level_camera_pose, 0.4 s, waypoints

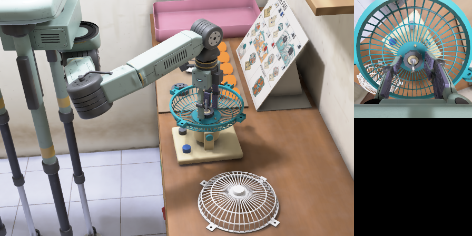R 59 937 1325, 0 100 0, 49 0 87, 56. Base. Camera 1084, -2 59 81, 100 3 0
R515734581500600500549500587056 B500500500

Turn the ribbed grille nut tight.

R515734581500600500521500598011
